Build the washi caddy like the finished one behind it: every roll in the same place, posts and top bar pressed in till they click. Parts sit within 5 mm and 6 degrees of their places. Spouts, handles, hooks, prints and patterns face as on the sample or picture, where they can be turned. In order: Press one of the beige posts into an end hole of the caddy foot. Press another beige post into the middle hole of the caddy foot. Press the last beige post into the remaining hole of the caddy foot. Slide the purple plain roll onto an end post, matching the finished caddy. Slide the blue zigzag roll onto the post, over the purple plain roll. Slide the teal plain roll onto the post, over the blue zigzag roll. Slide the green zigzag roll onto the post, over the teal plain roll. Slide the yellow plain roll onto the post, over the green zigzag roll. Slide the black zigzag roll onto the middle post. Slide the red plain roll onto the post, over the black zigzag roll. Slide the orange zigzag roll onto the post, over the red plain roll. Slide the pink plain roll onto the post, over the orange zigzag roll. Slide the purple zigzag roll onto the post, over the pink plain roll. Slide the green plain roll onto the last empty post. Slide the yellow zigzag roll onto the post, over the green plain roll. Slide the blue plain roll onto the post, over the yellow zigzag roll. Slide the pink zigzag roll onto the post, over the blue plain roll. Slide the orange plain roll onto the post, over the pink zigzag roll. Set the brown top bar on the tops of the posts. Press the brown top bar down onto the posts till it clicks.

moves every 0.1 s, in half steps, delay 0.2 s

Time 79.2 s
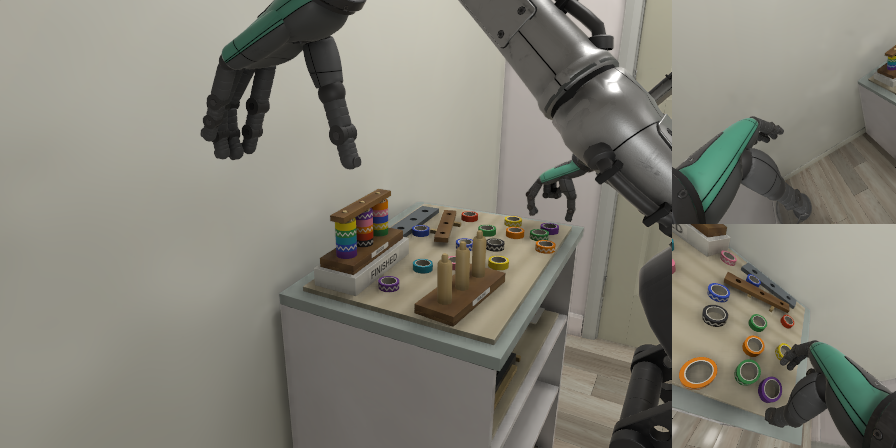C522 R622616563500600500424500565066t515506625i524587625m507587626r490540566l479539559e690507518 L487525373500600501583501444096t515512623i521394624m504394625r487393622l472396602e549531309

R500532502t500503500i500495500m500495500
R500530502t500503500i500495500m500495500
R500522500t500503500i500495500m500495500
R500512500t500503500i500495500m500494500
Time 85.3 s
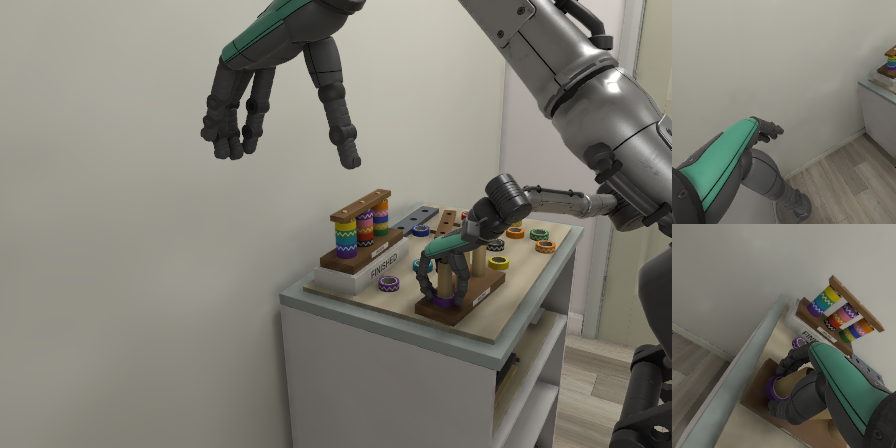C522 R541620475500600500420500560037t515516625i524567625m506568626r489543556l478542551e634588501 L487525373500600501583501444096t515512623i521394624m504394625r487393622l472396602e549531309

R500478500t500495500i500508500m500508500r500499502l500499501e490490508
R500458502t500491499i500514500m500514499r500498504l501498503
R499430506500508500500t500488499i500517500m500517499r501497505l501498506
R502408511500518500500t500492500r500499506l501499504
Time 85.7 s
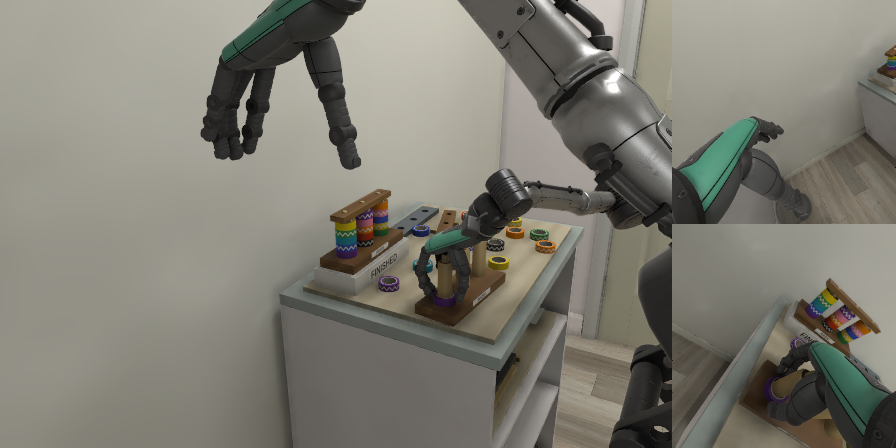C522 R541617475500600500420500560046t515512625i524573625m507574626r490542557l478542551e633588502 L487526373500600501583501444096t515512623i521394624m504394625r487393622l472396602e549532309

R513406529500524500500t500498500m500506500
R520418553500526498500i499502500r500500504l500500502
R530446577500530498500r500500502
R534476594500534498500r500500502e529486530
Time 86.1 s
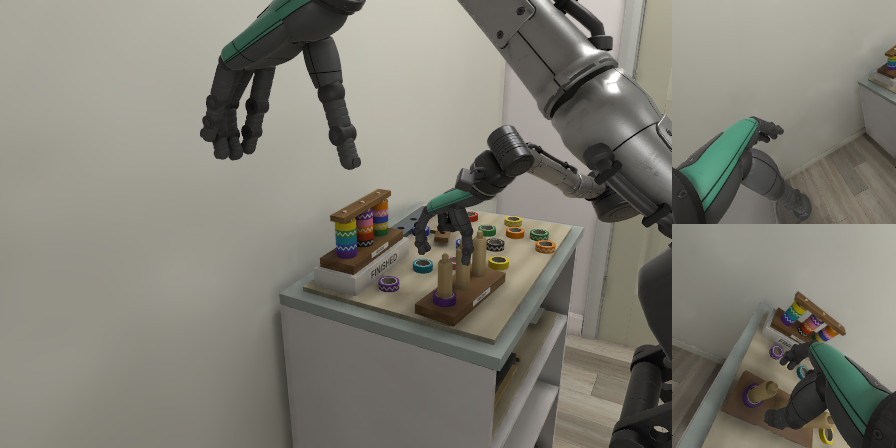C522 R543598480499600500429499570069t515504624i524588625m507589625r490541563l478540556e628584503 L487526372500600501583501444096t515512623i521394624m504394625r487393622l472396602e549531309

R537502601500536500500l500500502e541492531
R537514601500538500500r500500501e546496525
R537520599500538500500
R537518599500538498500l501499501
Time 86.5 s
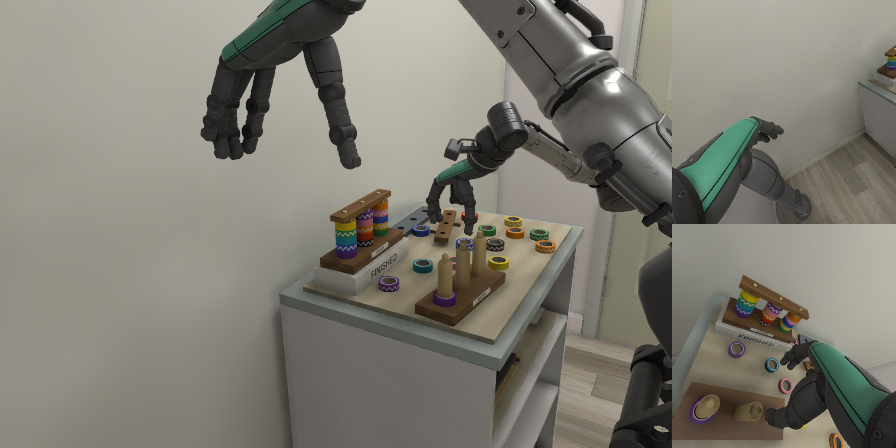C522 R550594500500600500449500586068t515505624i523588625m507589625r490540565l478540558e633581509 L487526373500600501583501444096t515512623i521394624m504394625r487393622l472396602e549531309

R537520599500536498500
R535522599500536500500
R535526599502534500500
R536534595502530500500e532492514
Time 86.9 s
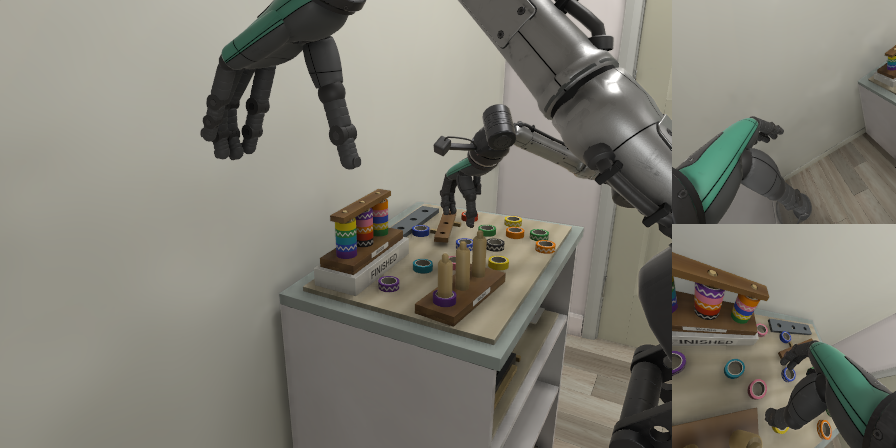C522 R558599521500600499475501597068t515505624i523588625m507589625r490540566l479539560e642581512 L487525373500600501583501444096t515512623i521394624m504394625r487393622l472396602e549532309

R532550584500526500500e531494510
R527562571500522500500
R516560544502514498500
R507550518502508498500
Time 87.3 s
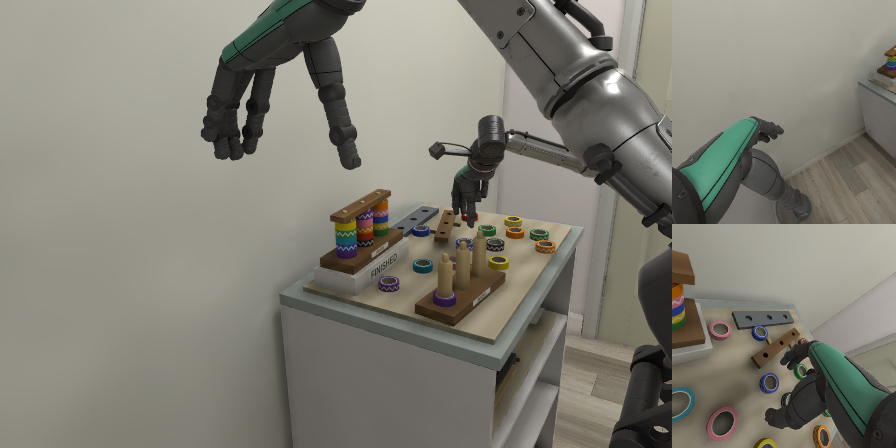C522 R566608541500600499497501600068t515505624i523588625m507589625r490540566l479539560e649580515 L487525373500600501583501444096t515512623i521394624m504394625r487393622l472396602e549532309

R502528502
hold
hold
R500498500
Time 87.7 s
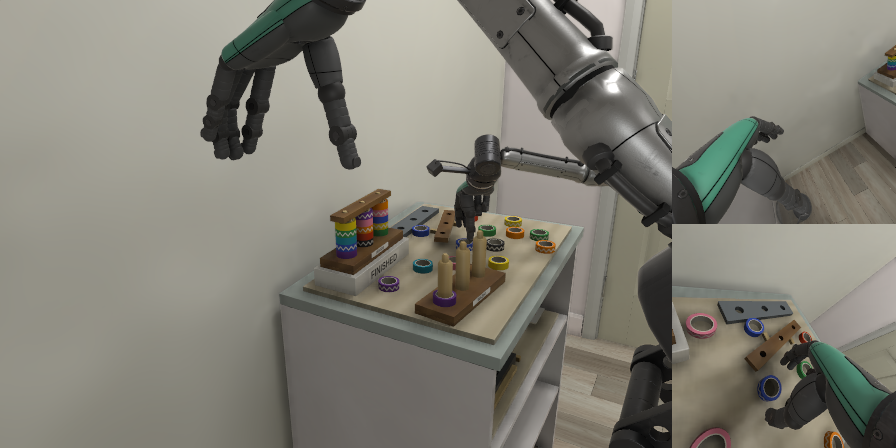C522 R567616545501600500502500600068t515505624i523588625m507589625r490540566l479539560e651582513 L487526373500600501583501444096t515512623i521394624m504394625r487393622l472396602e549532309

R500500500t500504500i500497500m500497500
R500506502t500506500i500495500m500495500
R500516502t500506500i500495500m500495500
R498526502500498502500t500506500i500495500m500495500
R498532502t500505500i500495500m500495500
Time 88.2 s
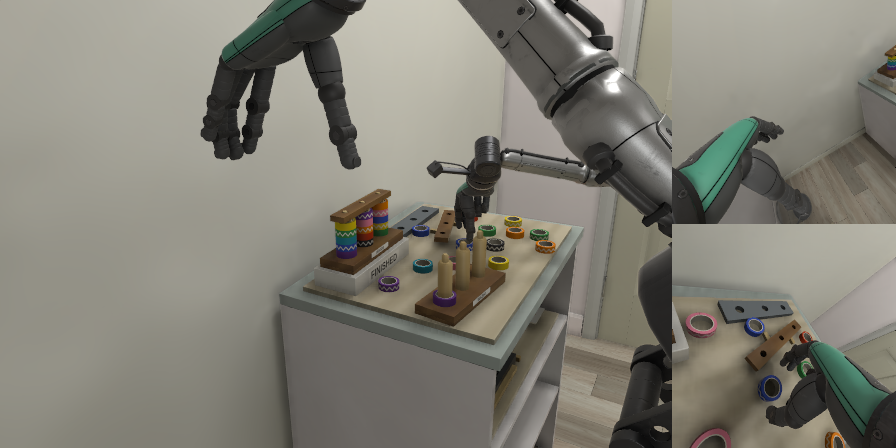C522 R567617545500600500502500600061t515509624i523585625m507585625r490540566l479539560e651582513 L487525373500600501583501444096t515512623i521394624m504394625r487393622l472396602e549531309

R500528500t500505500i500495500m500495500
R500520500t500504500i500495500m500495500
R500510500t500504500i500495500m500495500
Rt500503500i500495500m500495500
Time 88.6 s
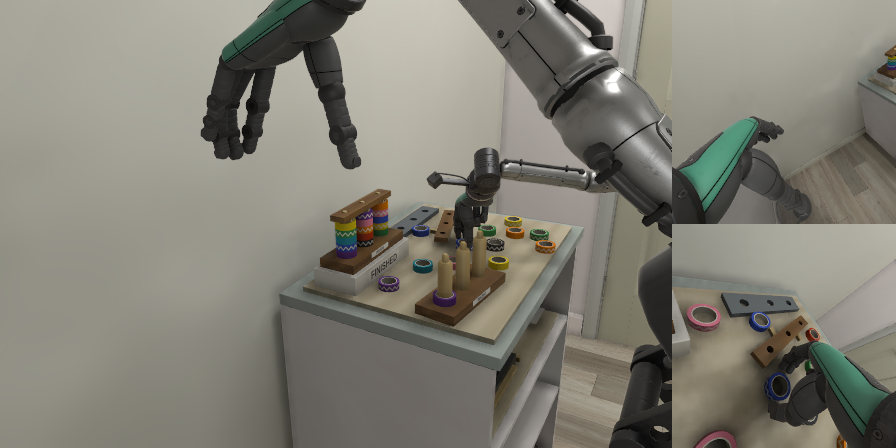C522 R567623545500600500501500600049t515515624i523579625m506579625r490540566l479539560e652583512 L487525373500600501583501444096t515512623i521394624m504394625r487393622l472396602e549531309

Rt500504500i500495500m500495500
Ri500495500m500495500
Rt500504500i500496500m500495500
Rt500499500i500495500m500499500
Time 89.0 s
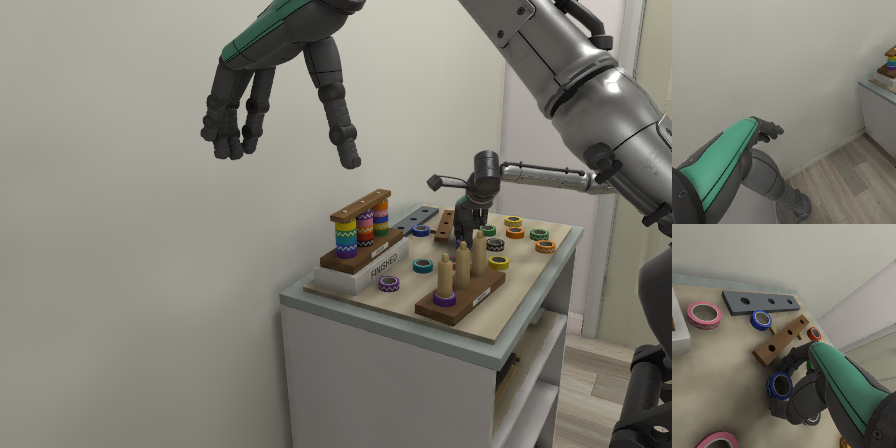C522 R567624545500600500501500600039t515519624i523573625m506573625r490540566l479539560e652584511 L487525373500600501583501444096t515512623i521394624m504394625r487393622l472396602e549531309

Rt500504500i500499500m500498500
Rt501512498i500496499m500495498r500500498l500500498
R500496500t501516498i499496499m500494498r500500497l501500497
R500482498t501512498
R498462489500496500500t501513498i499494499m500494498r500500497l501501497
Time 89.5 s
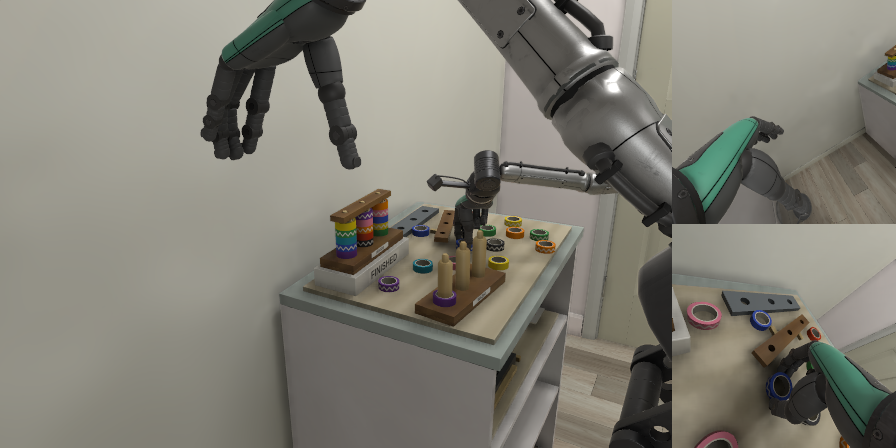C522 R567624545500600500501500600036t515519624i524570626m506571626r490540566l479539559e652584511 L487525373500600501583501444096t515512623i521394624m504394625r487393622l472396602e549531309

R488446467500488500500m500493498r500500497
R479440443500478500500t501513497l500500498
R472446423500468500500t501514497r500500497l500500498e489492506
R469454412500464500500t501516496i499492498m499492497l500500498
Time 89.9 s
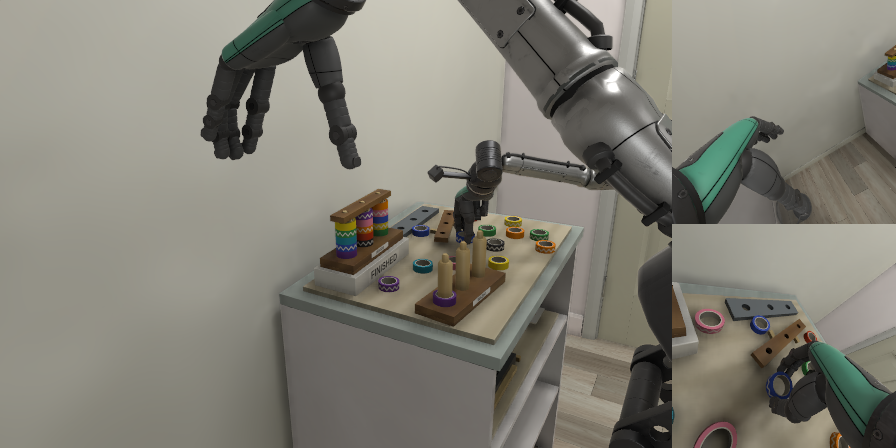C522 R566617542499600500497500600035t515521624i523570625m507571625r490540562l479540556e651583512 L487525373500600501583501444096t515512623i521394624m504394625r487393622l472396602e549531309

R469460408500460500500t501517496i499491498m499491497r500501497l500501498
R467460408500456500500t501518496l500501498
R467460410500454500500r500501498
R467460410498454500500r500501498l500501499
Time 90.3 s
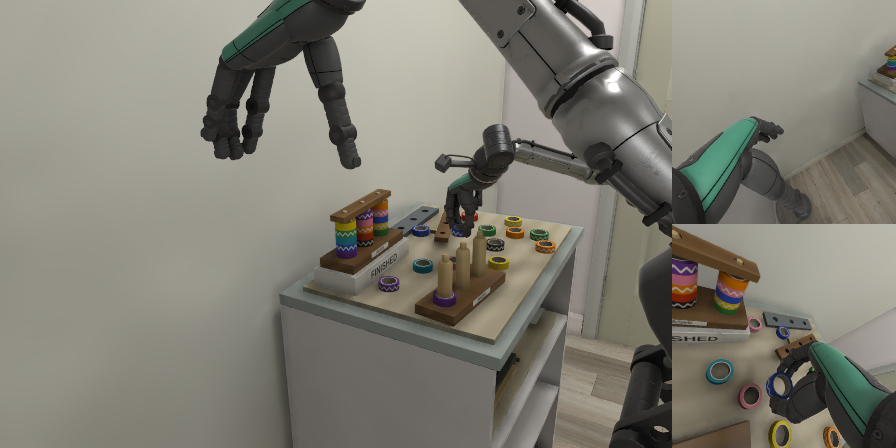C522 R559607524500600500471500596034t515521624i524570625m506571625r490540559l479540553e648582513 L487525373500600501583501444096t515512623i521394624m504394625r487393622l472396602e549531309

R467460408498454500500e466494497
R469460408500456500500
R469460408500458502500r499502499l500501499
R469462408498460502500
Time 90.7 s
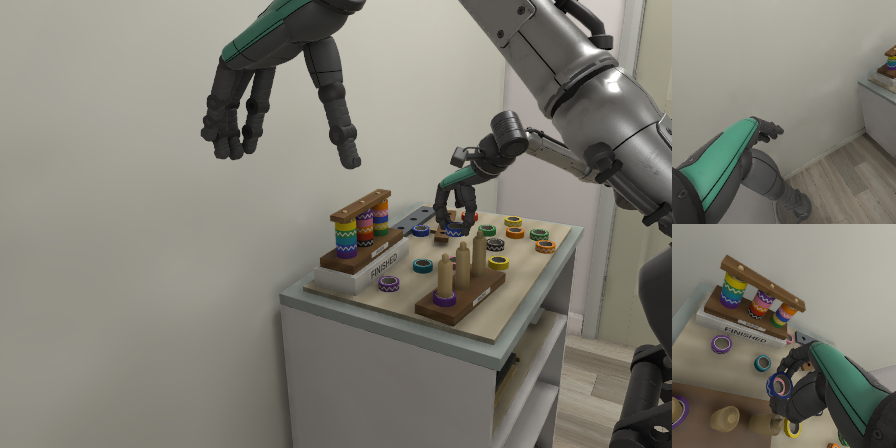C522 R552598504500600500440500580034t515521624i524570625m506571625r490542556l478541552e641582512 L487525373500600501583501444096t515512623i521394624m504394625r487393622l472396602e549531309

R469466410498464500500
R470476415500470500500
R478500436500482500500
R487520465498492500500
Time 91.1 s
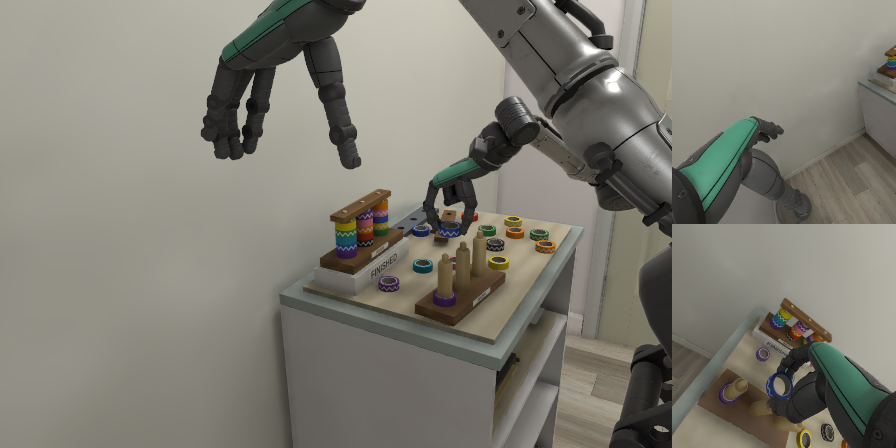C522 R545590485500600500419500559034t515521624i524570625m506571625r490543556l478542551e631581508 L487525373500600501583501444096t515512623i521394624m504394625r487393622l472396602e549531309

R494518487498496502500
R500508498
hold
hold
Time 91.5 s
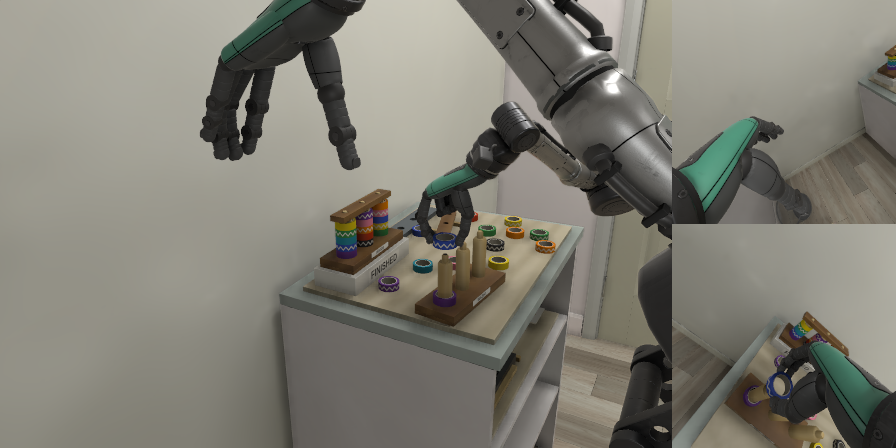C522 R542592475500600500414500551034t515521624i524570625m506571625r490543556l478542551e626582505 L487526373500600501583501444096t515512623i521394624m504394625r487393622l472396602e549531309

R500516500
R500534498
R502550498e518510502
R502560500e522510502
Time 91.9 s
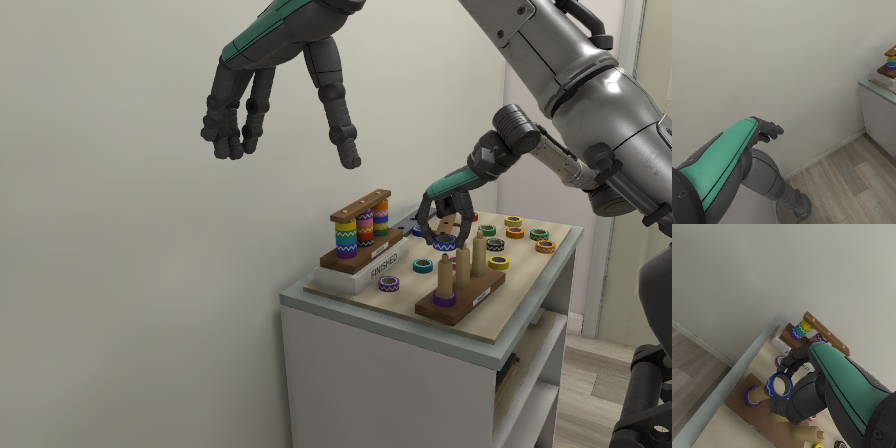C522 R542594475499600500414500551034t515521624i524570625m506571625r490543556l478542551e628582505 L487525373500600501583501444096t515512623i521394624m504394625r487393622l472396602e549531309

R500570500
R500574500500500498500
R500560500
R502540500t500518496m501491498
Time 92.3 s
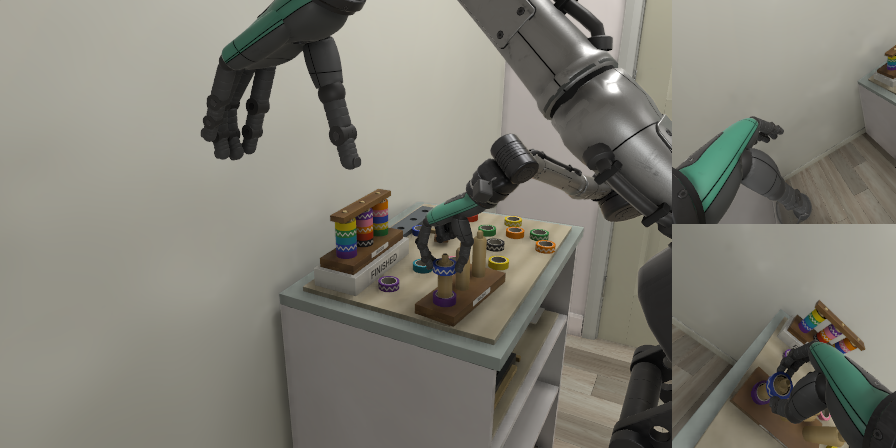C522 R542606475500600500414500551034t515521624i524570625m506571625r490543556l478542551e632585505 L487525373500600501583501444096t515512623i521394624m504394625r487393622l472396602e549532309

R502518500
R500504500
R500500500
hold
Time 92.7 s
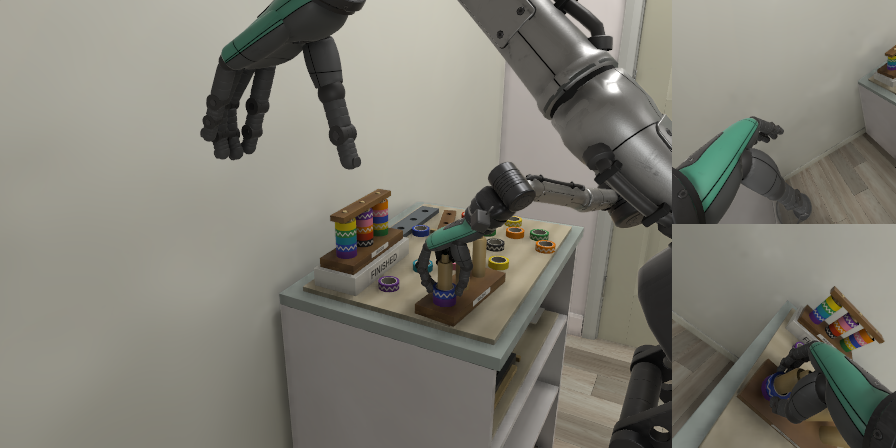C522 R542616475501600500414501551034t514521624i524570625m507571625r490543556l478542551e635587503 L487525373500600501583501444096t515512623i521394624m504394625r487393622l472396602e549532309

Rt501514497i499493498m500493498
Rt500505499i500498499m500498499
R502500498t500499500i500501500m500501500
Rt500499500i500501500m500501500
Rt500498500i500502500m500502500
R500498500t500498500i500503500m500502500
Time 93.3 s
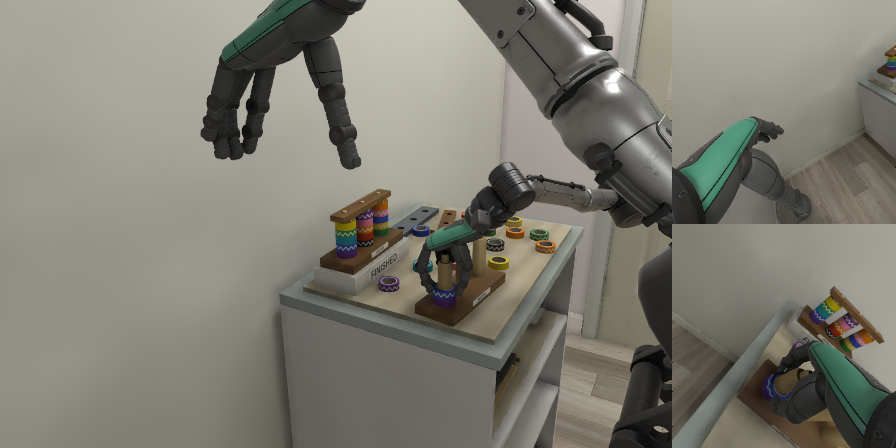C522 R542616475501600500414500551036t514520624i524571625m507572626r490543556l478542551e635587503 L487525373500600501583501444096t515512623i521394624m504394625r487393622l472396602e549532309

R500492500t500495500i500507500m500506500r500499501l500499501
R498476502t501490500i500511500m500511500r500499502l501497503
R497454504500502500500t501487500i500514500m500513500r500498506l501497504
R498426512500504500500t501491500r500499504l500500504
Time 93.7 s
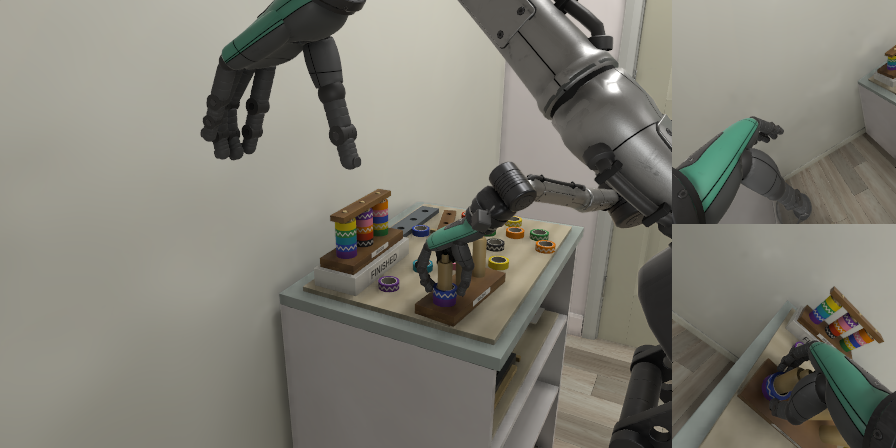C522 R542615475501600500414501551043t514517624i524575625m507575626r490543556l478542551e635587503 L487525373500600501583501444096t515512623i521394624m504394625r487393622l472396602e549532309

R499408524500506500500r501497504l500500503e472472517
R497418555500508500500r500499505
R495444585500508500500l501500502
R494480603500508500500r500501504
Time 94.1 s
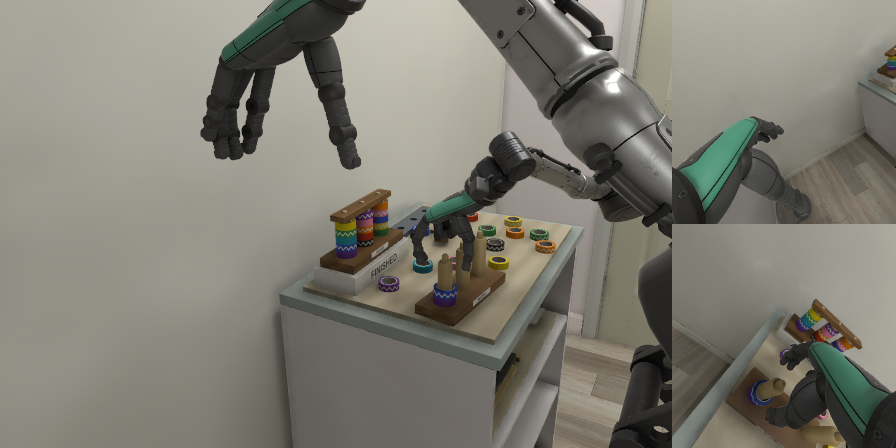C522 R542601478500600500416500554067t515506624i524588625m507588626r490541561l478540555e631584505 L487525373500600501583501444096t515512623i521394624m504394625r487393622l472396602e549531309

R492508611500510500500l500500502
R493532609500510500500r500500501
R492548600500510502500
R495568585500510502500l501500501
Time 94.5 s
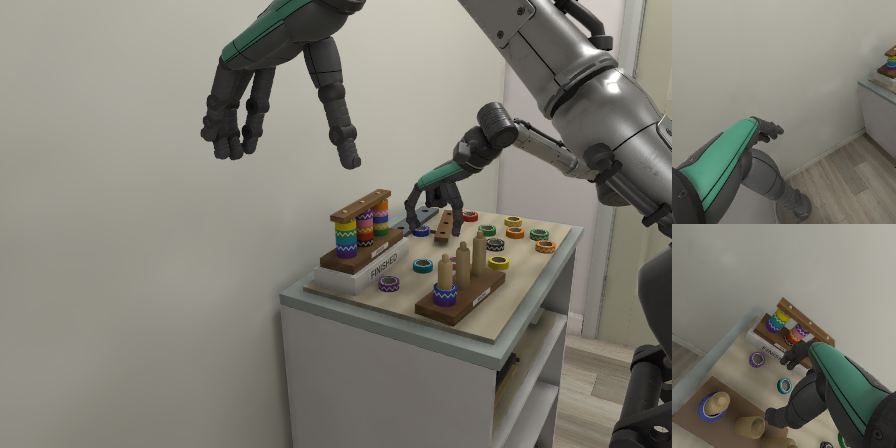C522 R540595498500600500419500559068t515505624i524588625m507588626r490540566l478540558e634579511 L487525373500600501583501444096t515512623i521394624m504394625r487393622l472396602e549532309

R497580567502508500500
R498576540502504500500e519508498
R499558516l500499501
R500532502502502502500
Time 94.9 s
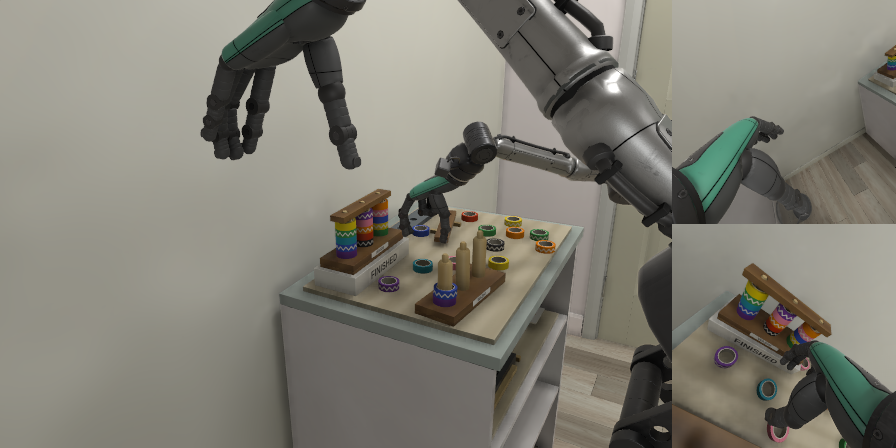C522 R539608517500600500424501564068t515505624i524589625m507588626r490540566l479540559e640580513 L487525373500600501583501444096t515512623i521394624m504394625r487393622l472396602e549532309

R500512498
R500502498500500500500
hold
hold
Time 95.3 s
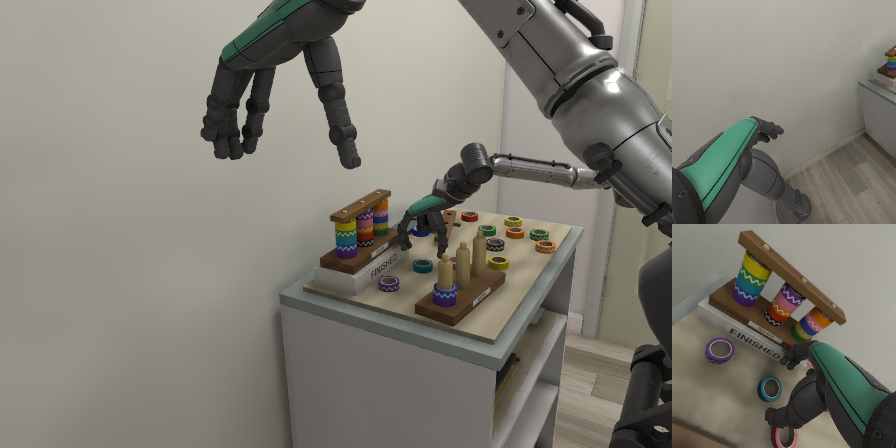C522 R539616519499600500424499565068t515505624i524589625m507588626r490540566l479539560e642581512 L487525373500600501583501444096t515512623i521394624m504394625r487393622l472396602e549531309

R500506500t500504500i500497500m499497499
R498516500t500506500i500494500m499495499
R498526500t500506500m500495500
R498532500t500505500i500495500m500495500
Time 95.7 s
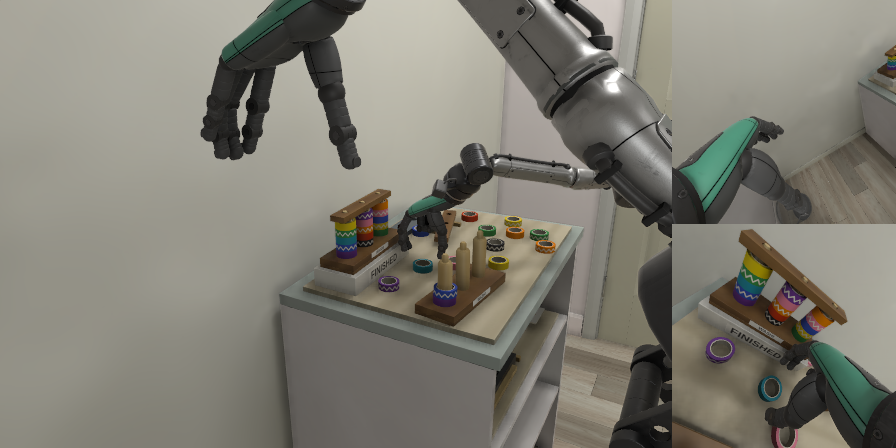C522 R539617519500600500424500565067t515506624i524588625m507588625r490540566l479539560e642581512 L487525373500600501583501444096t515512623i521394624m504394625r487393622l472396602e549531309

R500528500t500504500i500495500m500495500
R500520500t500504500i500495500m500495500
Rt500504500i500495500m500495500
R500502500t500504500i500495500m500495500
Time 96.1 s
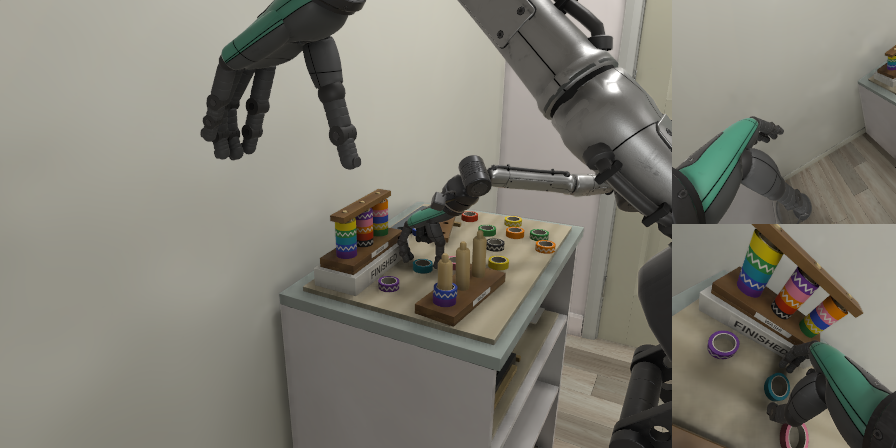C522 R539623519500600500424500565053t515513624i524581625m506581625r490540566l479539560e642583511 L487525373500600501583501444096t515512623i521394624m504394625r487393622l472396602e549531309

Rt500504500i500495500m500495500
Rt500504500i500495500m500495500
Rt500504500i500495500m500496500
Rt500504500i500495500m500496500
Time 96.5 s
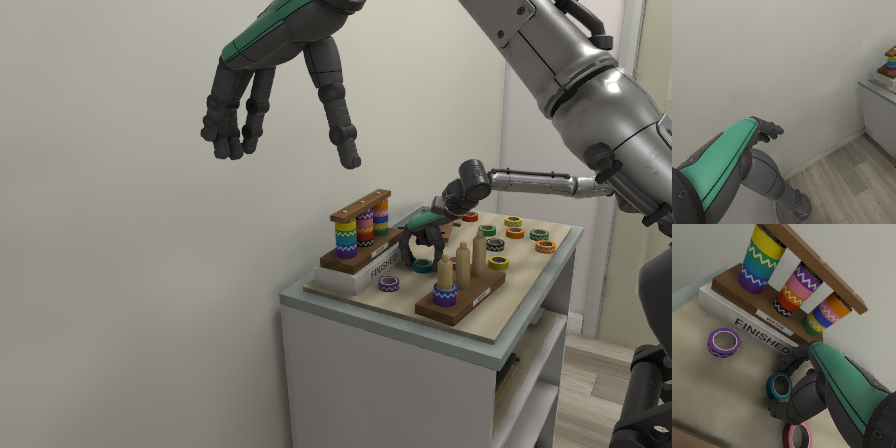C522 R539624519500600500424500565042t515517624i524575625m506575625r490540566l479539560e643583510 L487525373500600501583501444096t515512623i521394624m504394625r487393622l472396602e549531309

Rt500499500i500498500m500501500
Rt500507499i499497499m500497499r500500499l500500499
R500496498t501515497i499494498m500494498r500500497l501500497
R501478496t502518497i499493499m500492498
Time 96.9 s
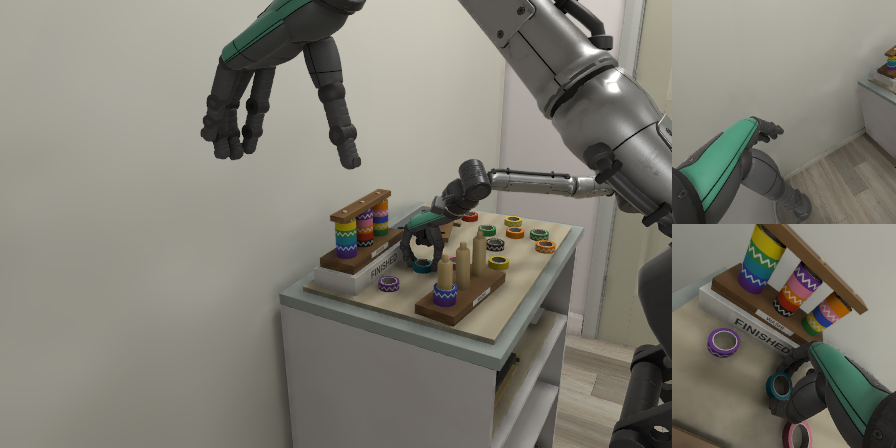C522 R539624519500600500424500565037t515519624i524571626m506572625r490540566l479539560e643583510 L487525373500600501583501444096t515512623i521394624m504394625r487393622l472396602e549531309

R502454492t501513498i499494499m500494499r500500497l501501497
R502432472500498500500t501513498i499493499m500493499r500500497l501501497
R502420447m500493498r500500497
R505426424500496498500t501514497i499492498m500492497r500500497l500500498e475492501
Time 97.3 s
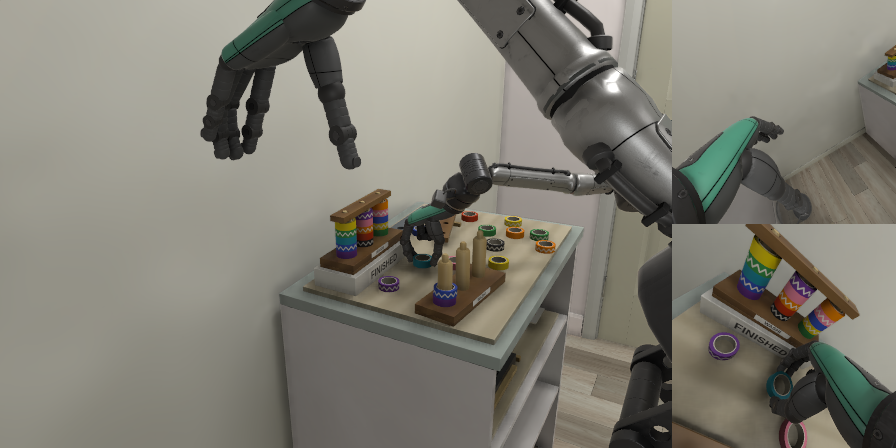C522 R539620518500600500424500565035t515521624i524571625m506572625r490540563l479539557e642582511 L487525373500600501583501444096t515512623i521394624m504394625r487393622l472396602e549531309

R508436410500496498500t502517496i499492498m500492497r500500497l500500498
R507444402500494498500t502519496i499491498m499491497l500500498
R508446400t502520495i499491498r500501498l500501498
R508448400498496500500r500501498
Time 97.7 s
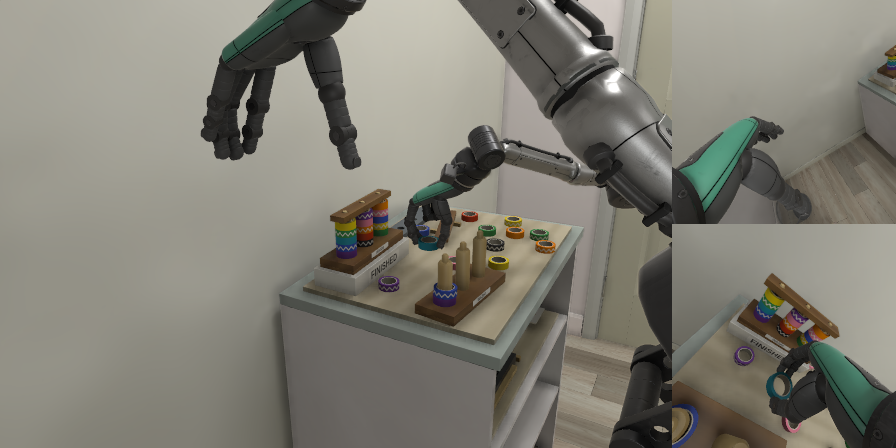C522 R540604504500600500423499563035t515520624i524570625m507571625r490540560l479540554e638581511 L487526373500600501583501444096t515512623i521394624m504394625r487393622l472396602e549531309

R507452405498496500500m500491497l500501499
R505470424500496498500
R504492448r499501499l500501499
R501500474
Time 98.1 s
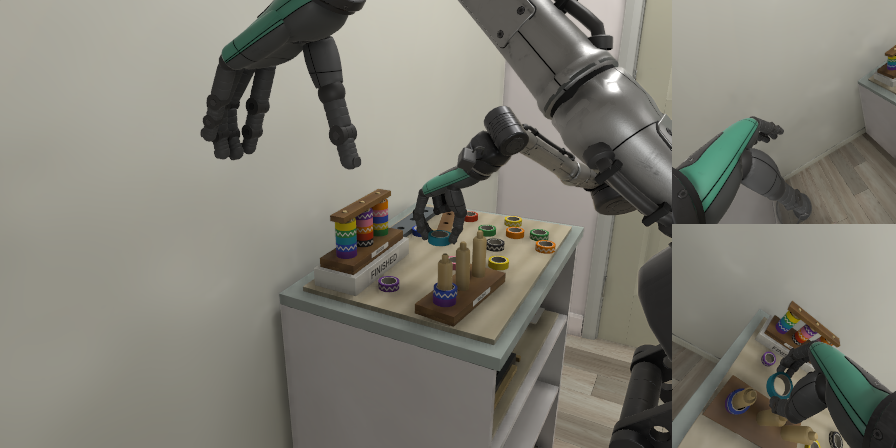C522 R541593482499600500421500561034t515521624i524570625m506571625r490541557l479541552e628582506 L487525373500600501583501444096t515512623i521394624m504394625r487393622l472396602e549531309

Rt501513497i499494498m500493498
R500500500r500502499
Ri499494499
Rm500494498
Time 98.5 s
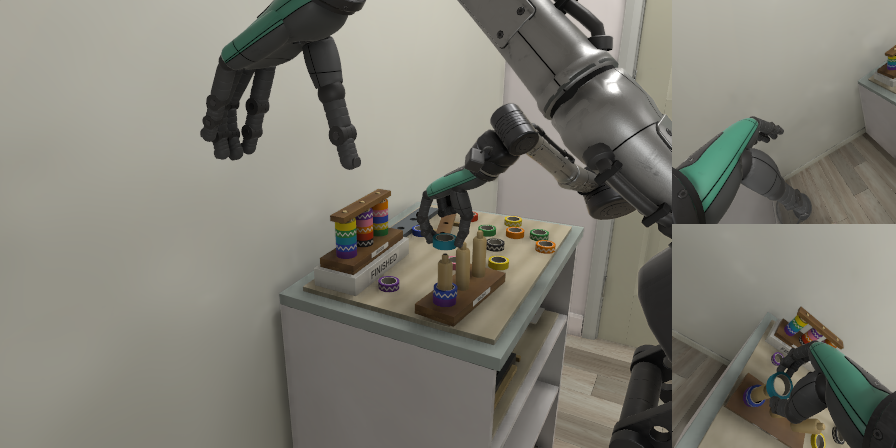C522 R542592475500600501420500560034t515521624i524570625m506571625r490541556l478542551e624583503 L487525373500600501583501444096t515512623i521394624m504394625r487393622l472396602e549531309

hold
R502510500
R502532498
R501556496
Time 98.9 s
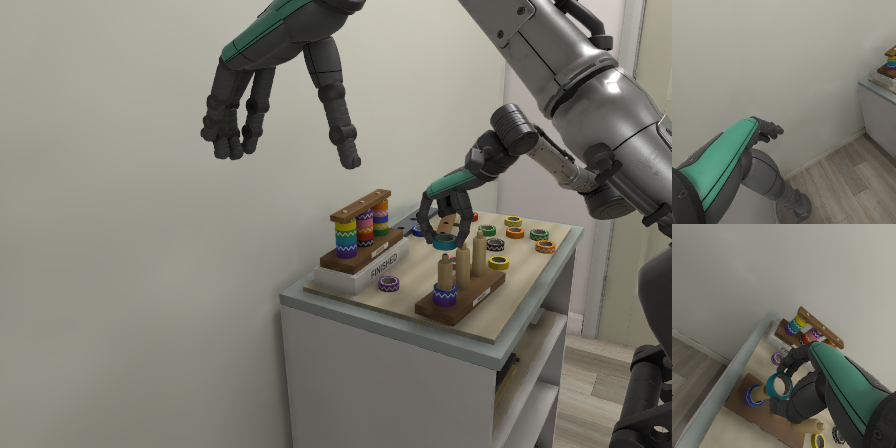C522 R542592475500600500420500560035t515521624i524570625m506571625r490543556l478542551e624583503 L487525373500600501583501444096t515512623i521394624m504394625r487393622l472396602e549531309

R500574498e533516500
R502572500e532514502
R502560500e527512499
R500540500500500502500m500493498e516510499
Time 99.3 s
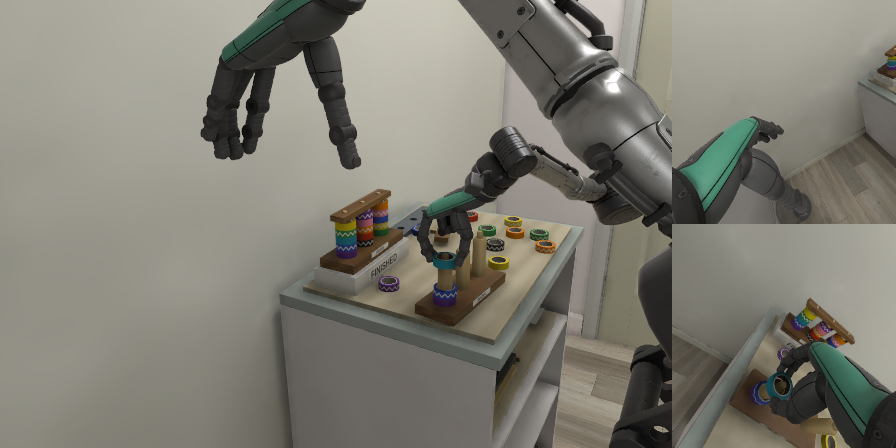C522 R542603475500600500420500560035t515521624i524570625m506571625r490543556l478542551e629585502 L487525373500600501583501444096t515512623i521394624m504394625r487393622l472396602e549531309

hold
R500502500
hold
hold
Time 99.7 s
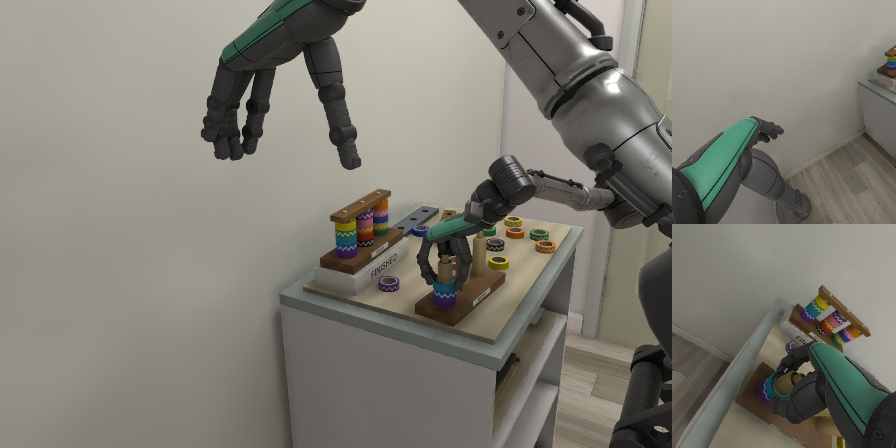C522 R542612475500600500420500560035t515521624i524570625m506571625r490543556l478542551e632587502 L487526373500600501583501444096t515512623i521394624m504394625r487393622l472396602e549532309

hold
R502500498t500507499i499497499m500497499
Rt500499500i500499500m500499500
Ri500501500m500501500
Rt500499500i500502500m500502500
R500498500t500499500i500503500m500503500
